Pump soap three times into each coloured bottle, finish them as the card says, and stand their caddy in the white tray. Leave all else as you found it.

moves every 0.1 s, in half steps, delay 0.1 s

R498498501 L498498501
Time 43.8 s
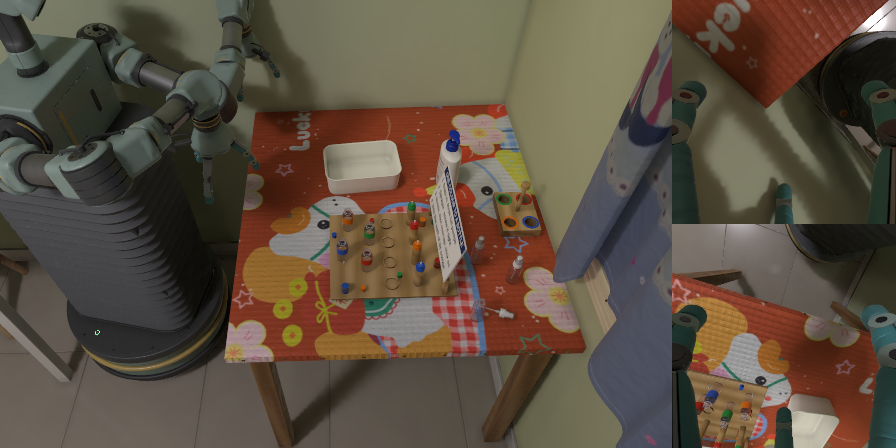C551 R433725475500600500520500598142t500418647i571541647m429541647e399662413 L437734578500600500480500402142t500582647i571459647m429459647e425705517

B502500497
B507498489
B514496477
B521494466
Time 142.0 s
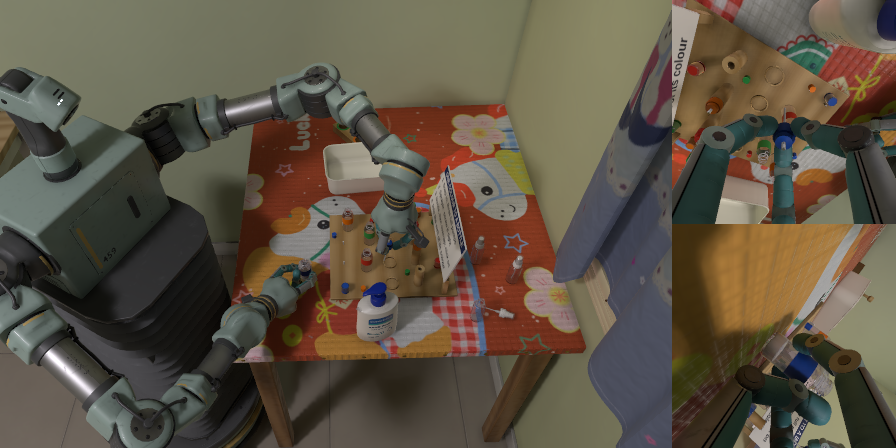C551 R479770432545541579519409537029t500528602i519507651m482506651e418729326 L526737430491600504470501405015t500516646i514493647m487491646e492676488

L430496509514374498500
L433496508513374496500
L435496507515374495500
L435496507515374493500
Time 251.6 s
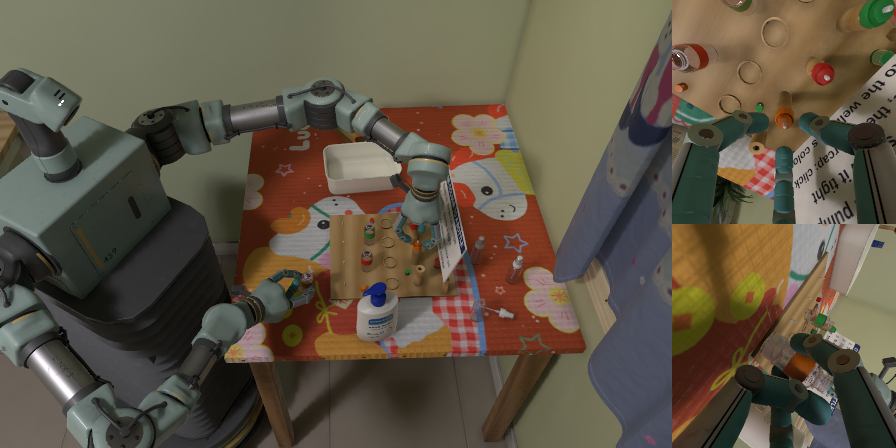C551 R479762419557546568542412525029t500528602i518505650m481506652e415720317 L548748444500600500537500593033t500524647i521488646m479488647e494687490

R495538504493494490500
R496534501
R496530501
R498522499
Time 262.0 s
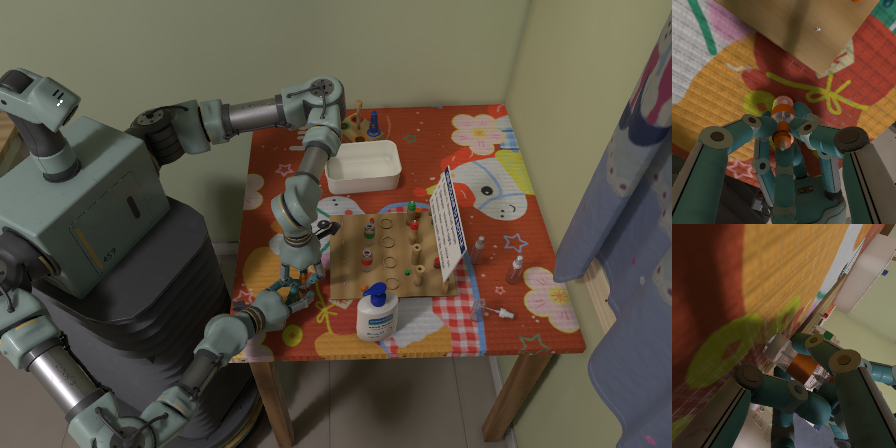C551 R479770420557545569534411530029t500528602i519506651m481509652e412728319 L481757422500600500586500449014t500514647i514492646m486492647e494686490

L498500501502612499500
L498500501502612499500t500493496i490505495m512505494
L498500501500612500500t500492496i489506494m513506494
L498500501500612500500
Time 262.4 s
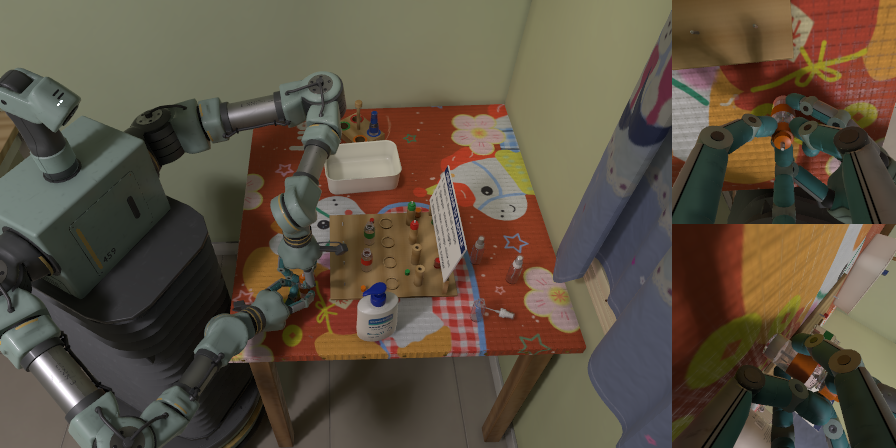C551 R479770420557545569534411530029t500528602i519506651m481509652e412728319 L481757422500600500529500404015t500514647i514492646m486492647e493682489

L498498499500612500500
L496500499499612498500
L496500499499612498500
L496498501500612500500
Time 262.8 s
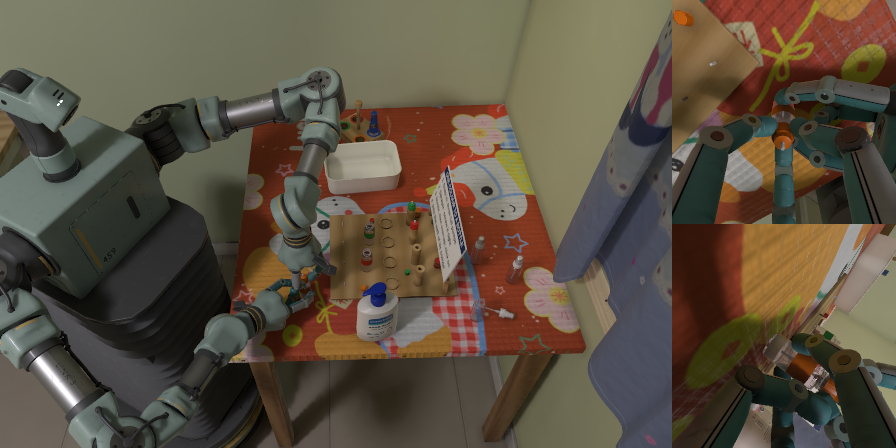C551 R479770420557545569534411530029t500528602i519506651m481509652e412728319 L481758422500600500464500407015t500514646i514492646m486492647e493678488

L498498501500612500500
L498498501500612500500
L498500501500612500500t500495498i491503497m510504496
L496500501500612500500
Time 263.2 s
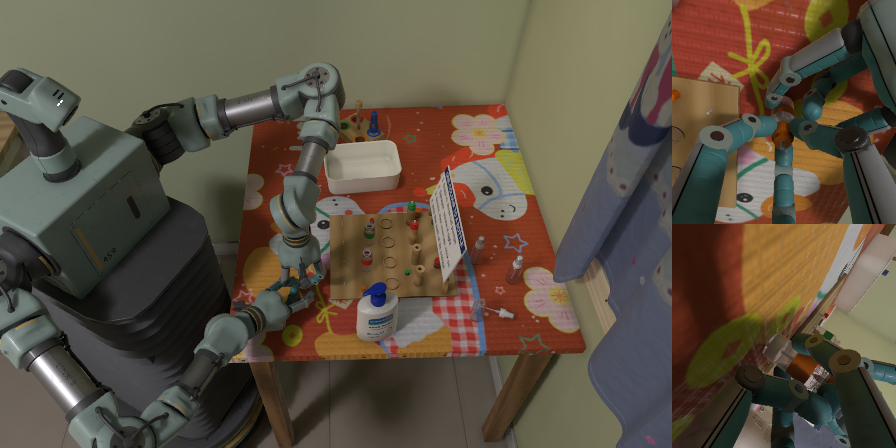C551 R479770420557545569534411530029t500528602i519506651m481509652e412728319 L481758422500600500415500448015t500514647i514492646m487492647e492675487

L498498501500614500500t500494497i491504496m510504495
L498498501500614500500t500493497i490505495m512505494
L498500501500612500500t500492497i489506494m513506494
L498500501499612498500t500495498i491505496m510504496
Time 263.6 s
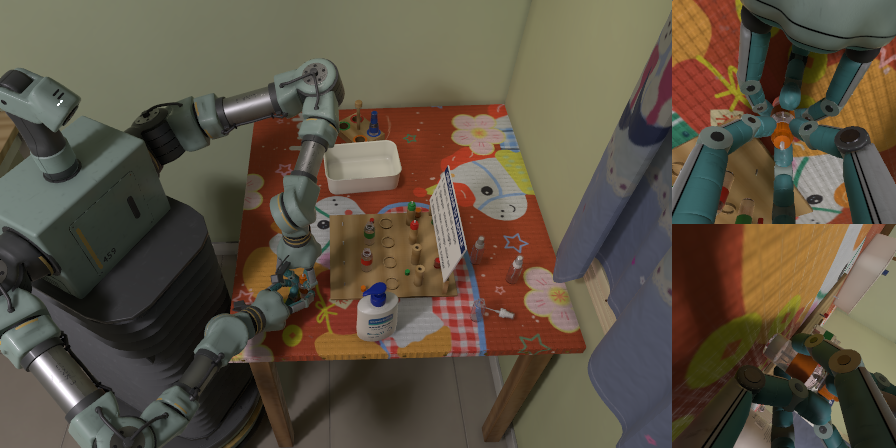C551 R479770420557545569534411530029t500528602i519506651m481508652e412728319 L481758422500600500400500503015t500514646i514492646m486492647e492673487

L498500501499612498500
L498498501500612500500t500494497i491505495m511505494
L498498501502596499500t500493497i489506495m513506494
L498498501502562499500t500492497i488506494m514507493
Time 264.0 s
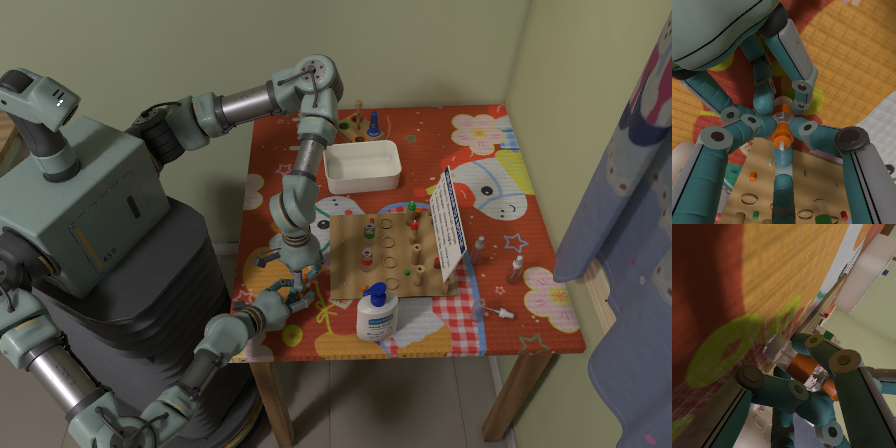C551 R479770420557545569534411530029t500528602i519506651m481508652e412728319 L481758422500600499428501569015t500514647i514492646m486492647e491670486

Lt500493497i490506495m512506494
Lt500492496i489507494m514506493
hold
hold
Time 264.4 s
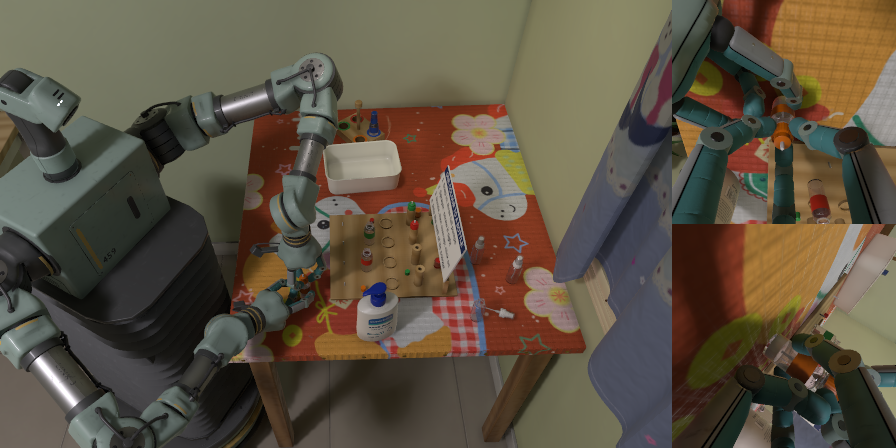C551 R479770419557545569534411530029t500528602i519506651m481509652e412728319 L481758422500600500442500582015t500514647i514491646m486492647e491669485

Lt500494497i491506495m511505494
L498498499501500502500t500498499i497502498m504502498
L498494499t500501500i501500500m499500500
L498488499500492500500t500502500i502499500m498499500
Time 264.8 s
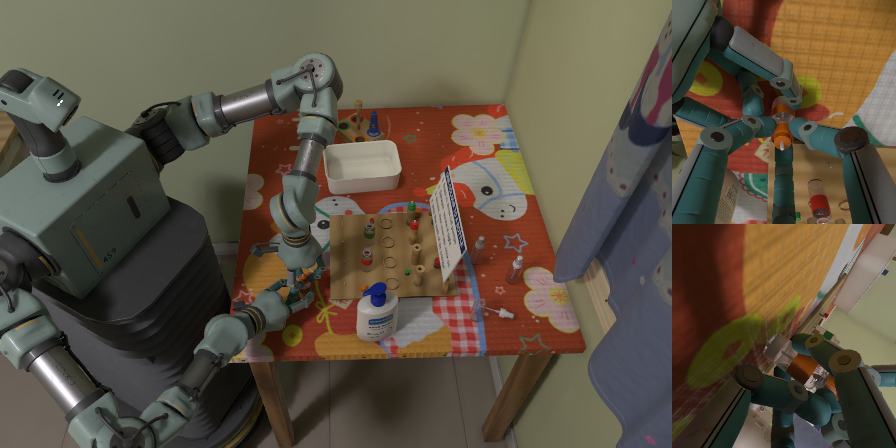C551 R479770419557545569534411530029t500528602i519506651m481509652e412728319 L481758422500600500442500582015t500514647i514491646m486492647e491669485

L498480499500454500500t500503500i503498500m498498500
L498476499500412500500t500504500i504498500m497498500
L498480501500380500500t500505500i504498500
L500490500500366500500i502499500m498499499
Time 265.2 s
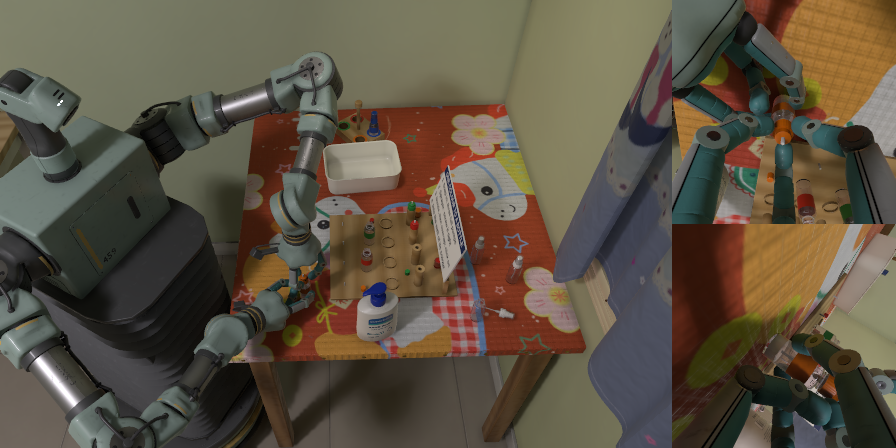C551 R479770419557545569534411530029t500528602i519506651m481509652e412728319 L481755422500600500426500567022t500517647i516490646m483490647e491669486

L498496501500362500500i501500500
L498498501500360500500
L498498501500360500500e503516503
L498498501500360500500
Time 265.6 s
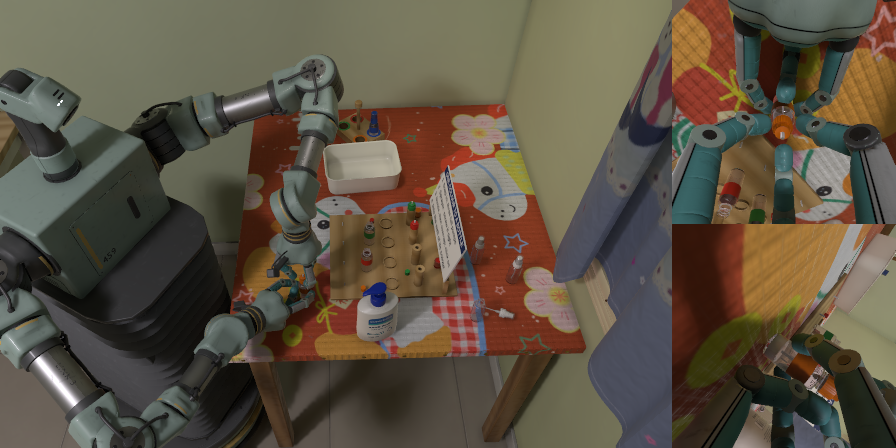C551 R479770419557545569534411530029t500528602i519506651m481509652e412728319 L481754422500600500401500484027t500521647i519489646m481489646e492673488

L498498501500360500500
L498498499500360500500
L498498501502360499500
L498498499502360499500
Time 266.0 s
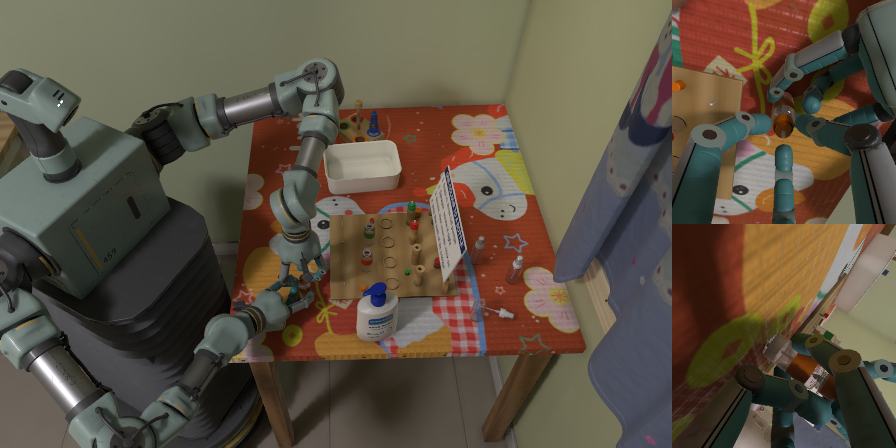C551 R479770419557545569534411530029t500528602i519506651m481509652e412728319 L481754422500600499436499423027t500521647i519489646m481489646e492675489

L498496499500360500500
L498498499500360500500
L498498501500360500500
L498498501500360500500
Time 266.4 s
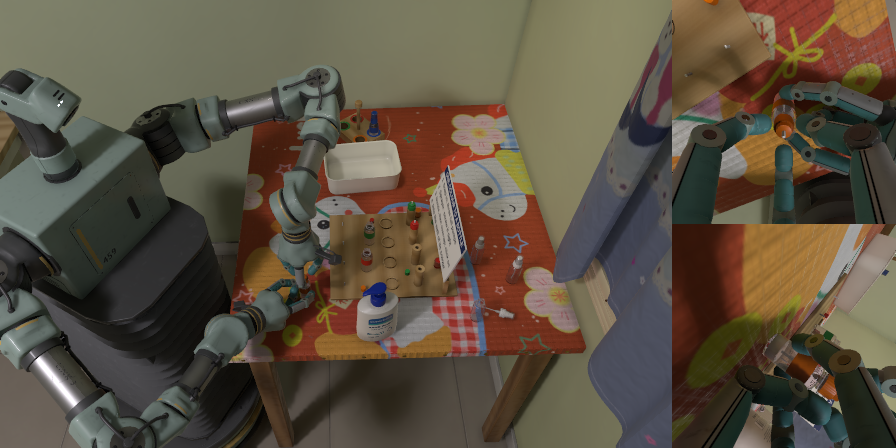C551 R479770419557545569534411530029t500528602i519506651m481509652e412728319 L481754422500600500522500403027t500521647i519489646m481489646e493681490

L498498501500360500500
L498496501500360500500e502524501
L498498501500360500500
L498498499500360500500
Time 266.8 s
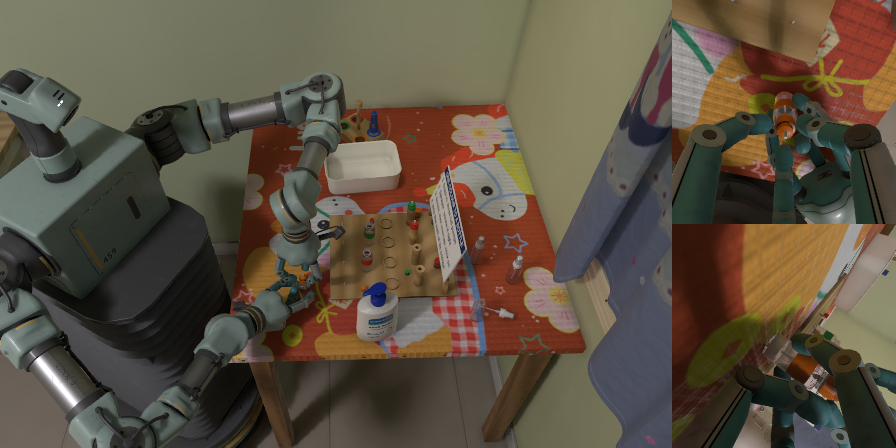C551 R479770419557545569534411530029t500528602i519506651m481509652e412728319 L481754422500600500586500450027t500521647i519489646m481489646e493685491

L498498499500360500500
L498498499501360502500
L498498501500360500500
L498500501502360499500
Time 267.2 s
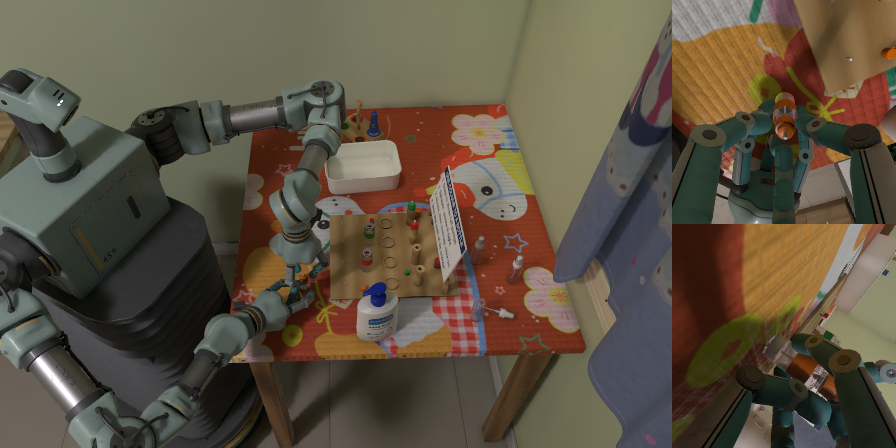C551 R479770419557545569534411530029t500528602i519506651m481509652e412728319 L481754422500600499596501529027t500521647i519489646m481489646e494691491

L498510501502360499500e503532497
L498518499500368500500
L498516499500406500500
L498510501500450500500
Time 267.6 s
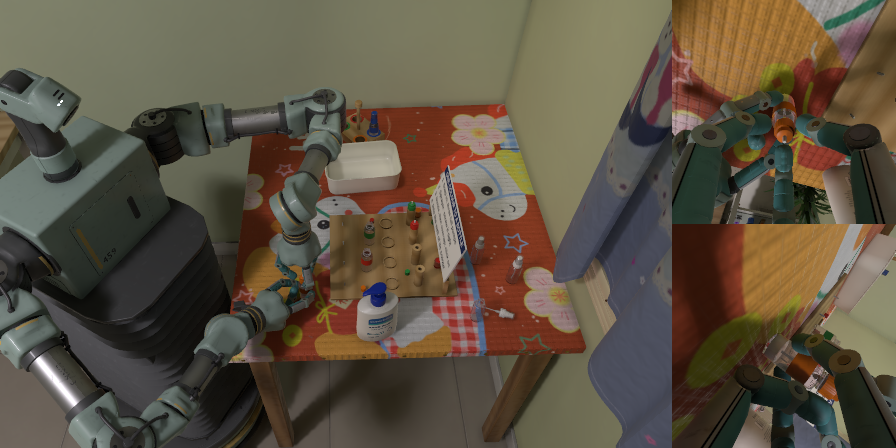C551 R479770419557545569534411530029t500528602i519506651m481509652e412728319 L481756422500600500554500584027t500521647i519489646m481489646e494695491

hold
hold
hold
hold
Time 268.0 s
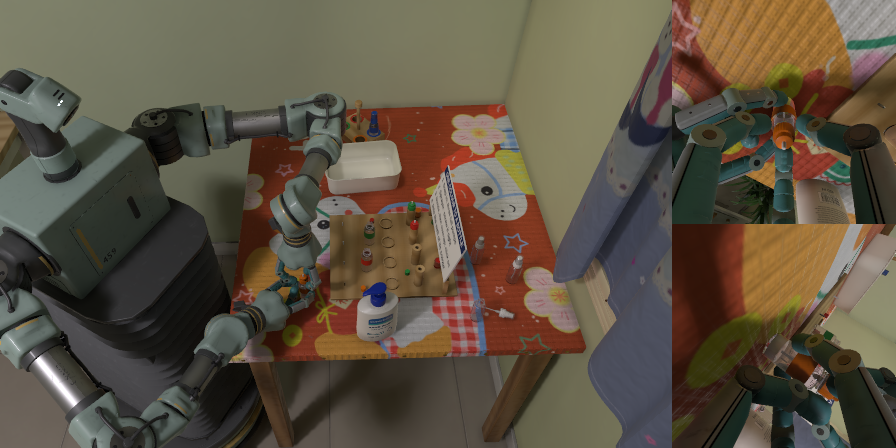C551 R479770419557545569534411530029t500528602i519506651m481509652e412728319 L481757422500600500534500594027t500521647i519489646m481489646e494697491

L498496499t500494500i496502500m504502500
L498494499
Li496502500m504502500
Lt500494500i496503500m504503500
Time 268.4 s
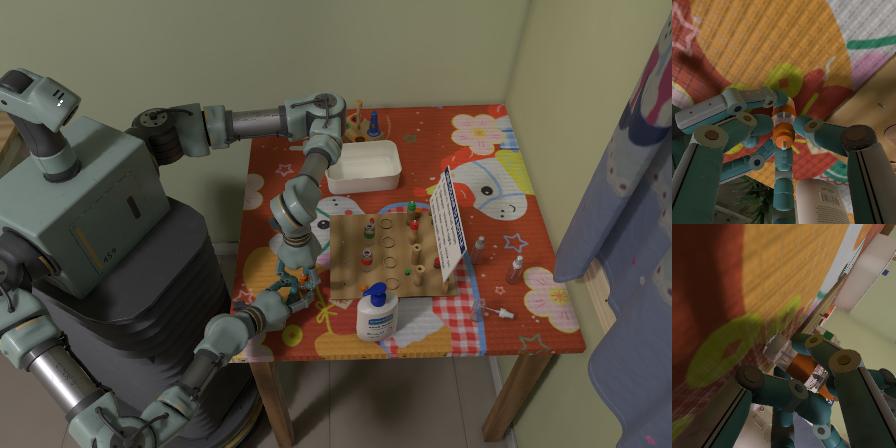C551 R479770419557545569534411530029t500528602i519506651m481509652e412728319 L481757422500600500534500594020t500517647i516491646m484490647e494697491

Lt500499499i496503500m504503500
L498496501500506500500t500500499i496503500m500501500
L498498501500542500500t500493496i494504496m507504496
L498498501500582500500t500486494i488507492m514507492
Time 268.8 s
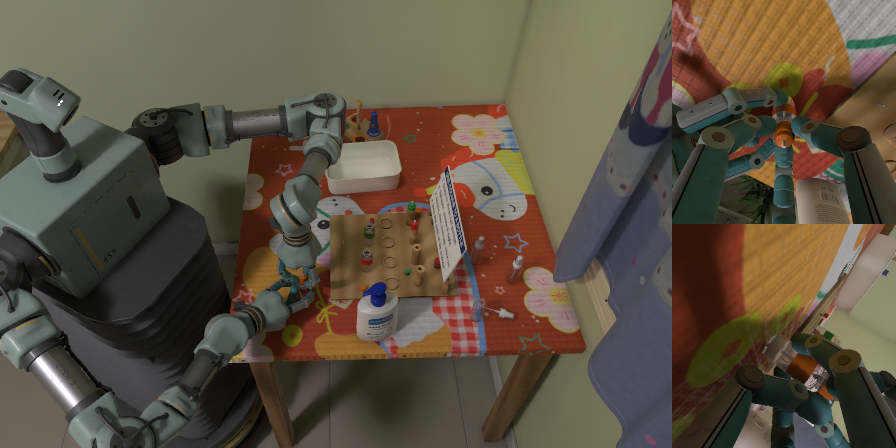C551 R479770419557545569534411530029t500528602i519506651m481509652e412728319 L481757422500600500537500593018t500517647i514492647m484491647e494697491

L500498500500612500500m514507492
L498496499500624500500
L498496499500628500500m514507493
L498496499500628500500t500490496
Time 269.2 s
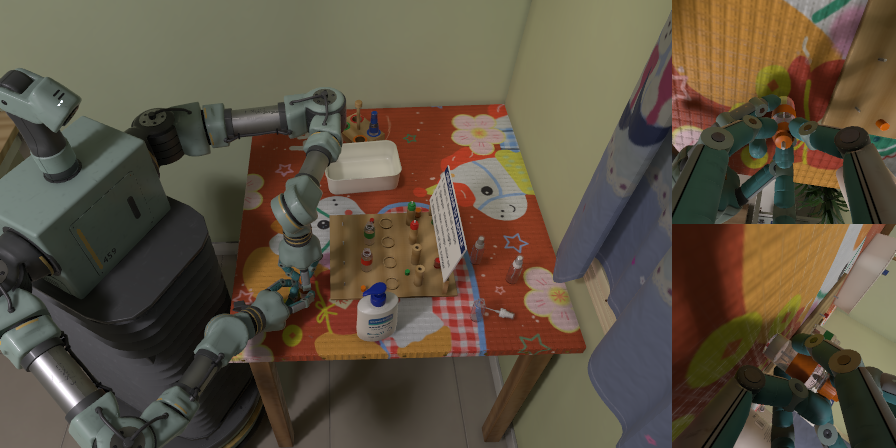C551 R479770419557545569534411530029t500528602i519506651m481509652e412728319 L481757422500600500579500562014t500514646i513492646m485492646e494694491

L498496499500628500500i489508494
L498496501500628500500
L496496501498630501500
L496498499498630501500t500488494i488508493m515506492
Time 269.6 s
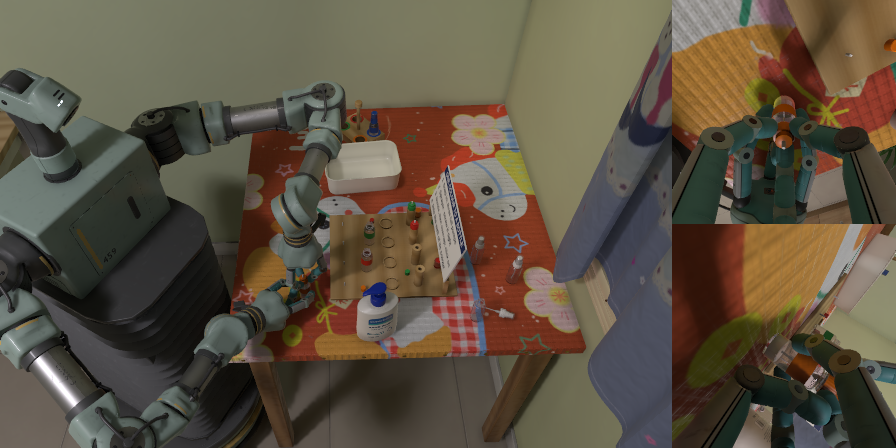C551 R479770419557545569534411530029t500528602i519506651m481509652e412728319 L481757422500600500598500482014t500514647i513492646m485493646e494688490

L496498499500630500500i487508492m516506491e499468490
L496498499500628500500t500487493i486509492m517507491
L498496501500628500500t500487493i485509491m517508490
L498498501500628500500t500488494i487508492m516507491
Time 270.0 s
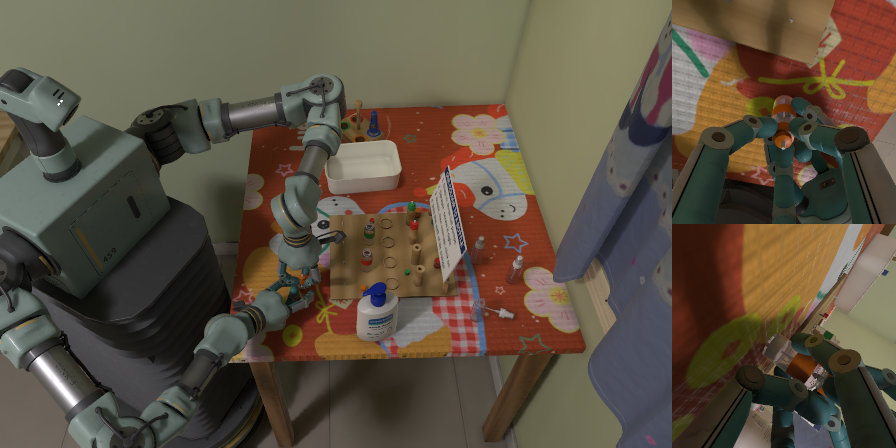C551 R479770419557545569534411530029t500528602i519506651m481509652e412728319 L481757422500600500566500425014t500514647i513492646m486492646e494684489

L498496501500628500500t500489495i488508493m515507492
L498498501500628500500t500490495m514506492
L498500501500630500500
L498502501498630501500i488507493
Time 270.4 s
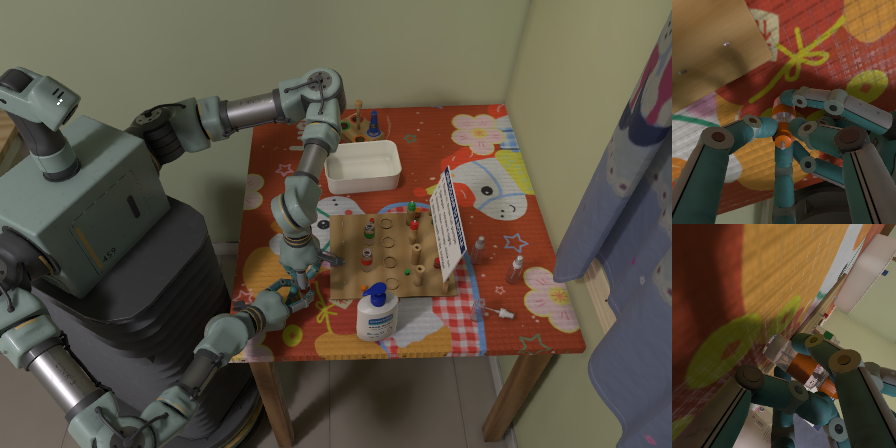C551 R479770420557545569534411531029t500528602i519506651m482509652e412728319 L481758422500600500498500400014t500514647i513492646m486492646e493680488

L496506501500630500500i487508493m515507492
L496508501500626500500t500488494i485508491m516508491
L498508501500614500500t500486493i484509490m518509490
L499508502500600500500i484511490m520508489
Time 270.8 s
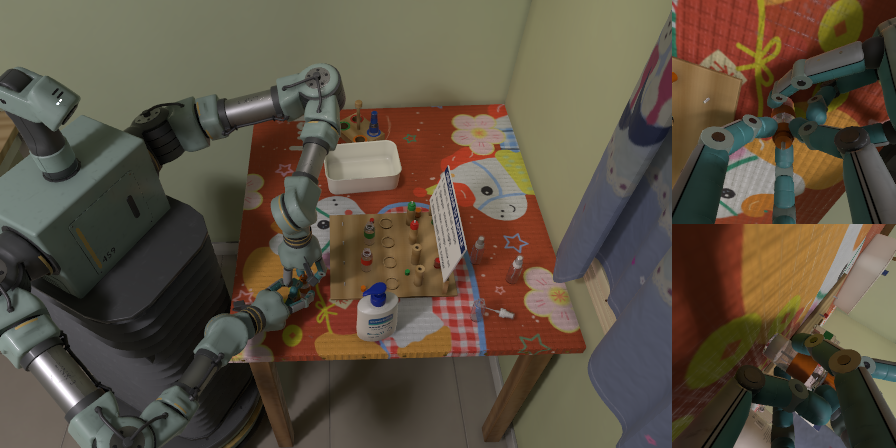C551 R479770420557545569534411531029t500528602i519506651m481508652e412728319 L481758422500600500430500429014t500514646i513492646m485493646e493677487

L499506502500588500500m521505489e498486492
L499506504500580500500i487514491
L499506502500576500500i488514491m523503489
L498506501500570500500
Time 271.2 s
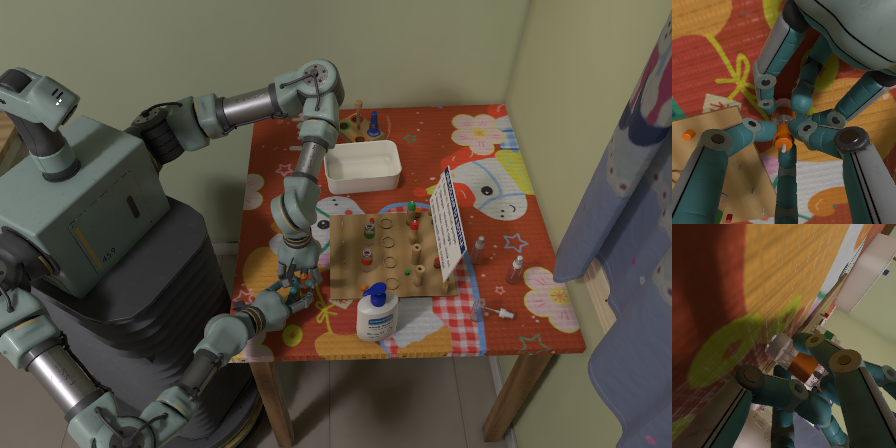C551 R479770419557545568534411531029t500528602i520507651m483508651e412728319 L481758422500600500403500476014t500513646i510490645m483495646e492674487

L498506501500566500500
L498506501500560500500t499487494i489516491m524502489
L498506501500548500500
L498504501500534500500t499488494m525500489
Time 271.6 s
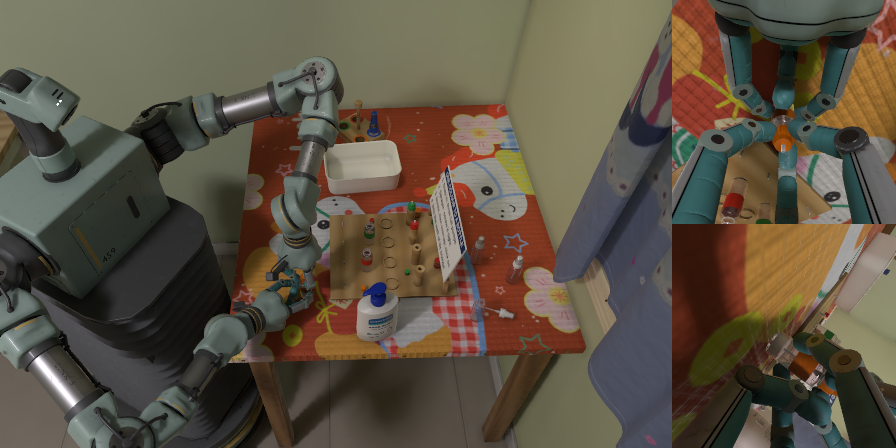C551 R479770419558545568534411531029t500528602i520507652m484507651e412728319 L481758422500600500401500515014t500513646i510489645m483495646e492672486

L498504499500526500500
L498506499500522500500
L498506499498520501500
L496506499498520501500
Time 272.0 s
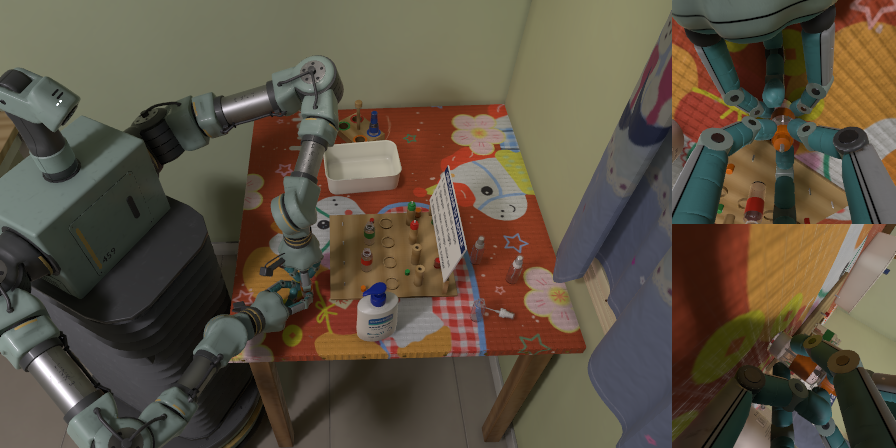C551 R479770419558545568534411531025t500528602i516505650m484505650e412728319 L481758422500600500406500533014t500512646i512492645m485491646e492671485

L496506499500528500500
Rm514503496 L496506501500536500500t499489494i482512489m519507490
Ri485496493 L498506501501530502500
Rm512505497 L496506501501518502500
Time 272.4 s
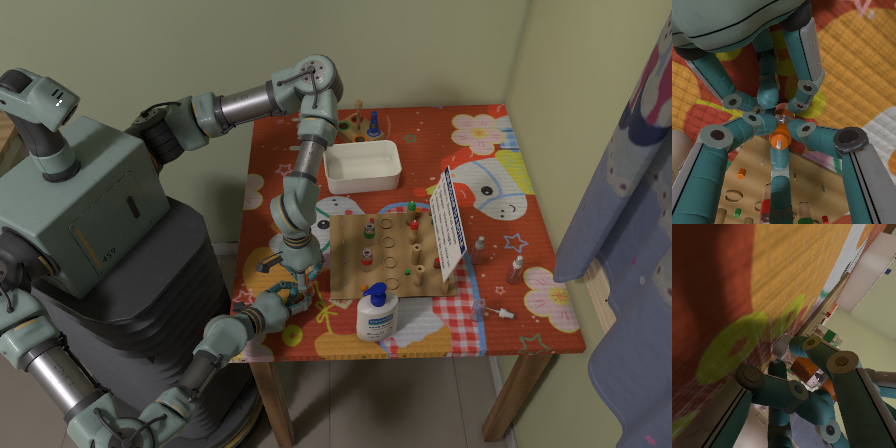C551 R478771418557546568534411531020t500528602i513504649m487501649e412728319 L481758422501600500413501549014t500512646i516494646m489488644e491670485

Ri493499497m506507499 Lt499489494i479508488m515510492
Ri494500498m510502496
Rm510502497 Li477506488m513511494
hold
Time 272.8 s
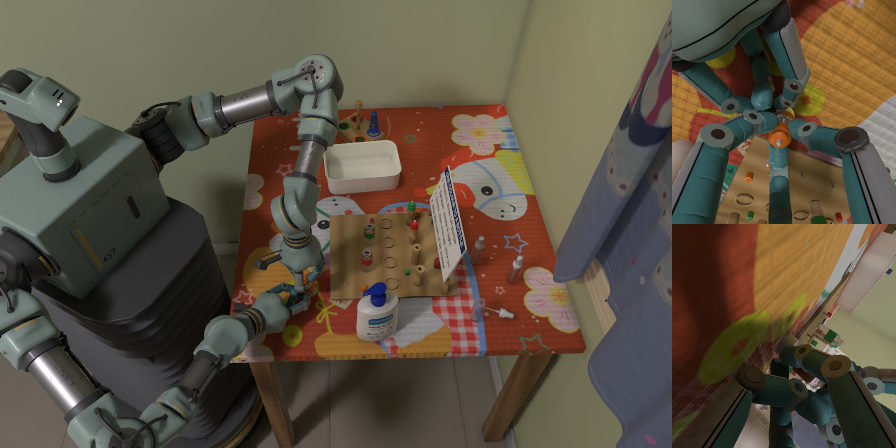C551 R479771418557546568535411531011t500528602i503501645m490500647e412728319 L481758422500600500415500553014t500513646i517495646m490488644e491670485

Rm510502497 L498506501
hold
Li477507487m514511492
R498498501500500500500 L498498501500500500500
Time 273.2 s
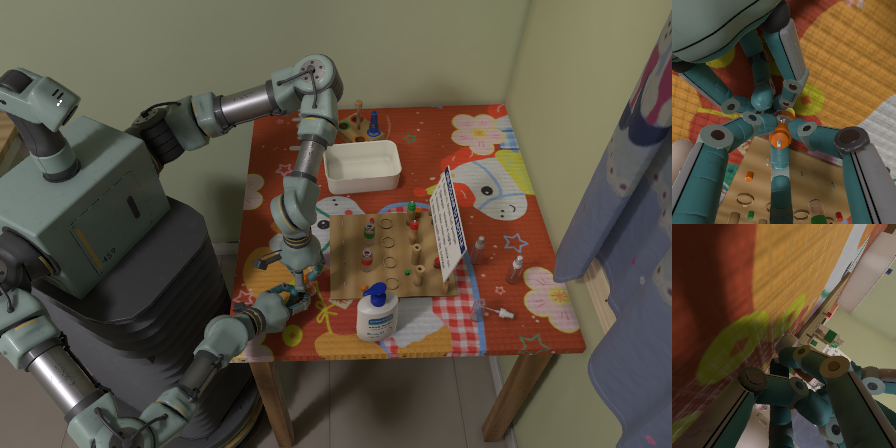C551 R479771418557546568535411531011t500528602i503501645m491500648e412728319 L481758422500600500415500553014t500513646i516494646m489489645e491670485

hold
hold
hold
hold
